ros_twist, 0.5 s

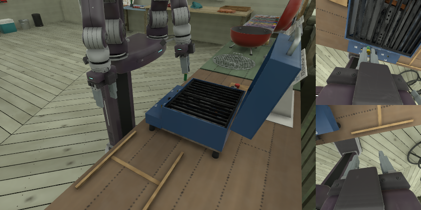R 199 -398 216, 0 1 -100, 0 -100 -1, 60. L 364 -57 246, 17 3 -98, 11 -99 -1, 12. Base. Camera 674 -804 594, -43 70 -56, 85 52 0

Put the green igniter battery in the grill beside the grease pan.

right_twist: {linear: {x: -0.001, y: 0.000, z: 0.000}, angular: {x: 0.00, y: 0.00, z: 0.00}}
right_gripper: {position: 0.060}
left_twist: {linear: {x: -0.084, y: -0.098, z: -0.110}, angular: {x: 0.01, y: 0.00, z: 0.05}}
left_gripper: {position: 0.000}
cmd_vel: {linear: {x: 0.000, y: 0.000}, angular: {z: 0.000}}
